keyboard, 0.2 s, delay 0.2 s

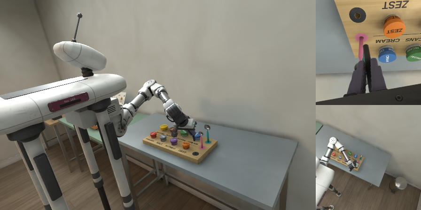R 118 496 923, 40 82 40, -80 11 58, 10. Base. Camera 649, -5 31 95, 99 16 0

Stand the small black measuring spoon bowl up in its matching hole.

> f24 s7 i2 e2 x10
